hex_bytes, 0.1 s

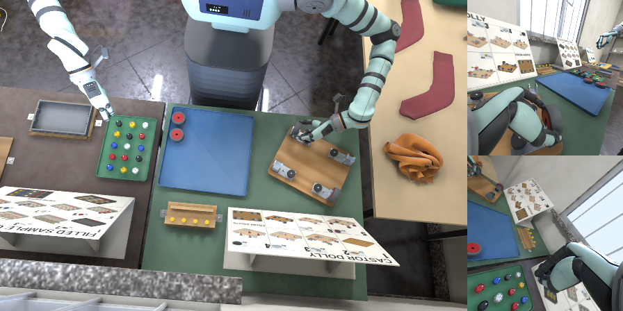R -303 853 410, 7 99 -15, 46 -17 -87, 0, tips 9 36 102, 19 38 104, 3 42 106. L 285 1004 444, -69 62 38, 49 0 87, 29, tips 12 -11 104, 12 -68 106, 5 -38 53. Base. Camera 1065, 6 94 32, 100 -6 0

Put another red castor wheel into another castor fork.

800800800800800800FFF8008008008008008008008008007E47F6811800800800D3A800800800800800800800800800800800800
